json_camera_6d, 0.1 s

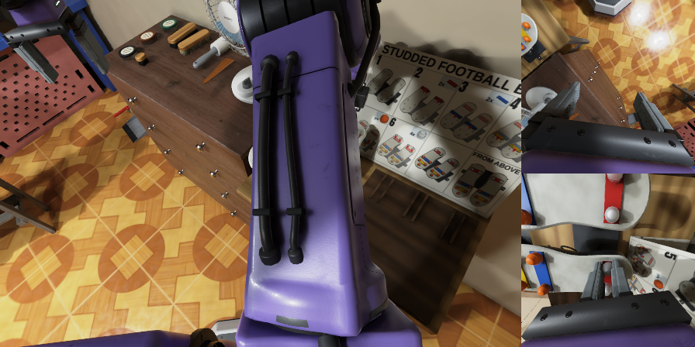R 200 -125 673, 12 55 83, 44 -78 45, 17. L -347 -196 503, 13 55 83, -99 15 5, 94. Base. Camera 681, -13 -55 -83
{"right": {"position": [0.200, -0.125, 0.673], "rotation": [-0.889, -0.310, 0.338, 0.442, -0.777, 0.449], "gripper": 0.017}, "left": {"position": [-0.347, -0.196, 0.503], "rotation": [0.097, 0.822, -0.561, -0.987, 0.150, 0.050], "gripper": 0.094}, "base": [0.000, 0.000, 0.000]}

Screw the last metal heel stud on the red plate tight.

{"right": {"position": [0.200, -0.125, 0.673], "rotation": [-0.882, -0.321, 0.345, 0.454, -0.773, 0.443], "gripper": 0.000}, "left": {"position": [-0.346, -0.196, 0.503], "rotation": [0.097, 0.822, -0.560, -0.987, 0.151, 0.051], "gripper": 0.094}, "base": [0.000, 0.000, 0.000]}
